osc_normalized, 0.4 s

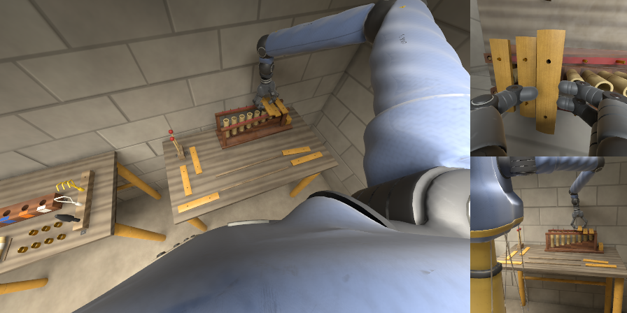R 861 -445 225, 1 -17 -99, -7 98 -17, 32, tips 0 -29 159, 15 25 159, -15 25 159. Base. Head -16 58. Camera 125 -27 928, 50 -14 -85, -28 -96 0

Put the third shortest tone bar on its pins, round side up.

[0.002, 0.034, -0.036, -0.085, -0.018, 0.000, 0.78, 0.000, 0.010, -0.009, 0.000, 0.000, 0.000, 0.000, 0.000, 0.000, 0.000, 0.000, 0.000, 0.000, 0.000]
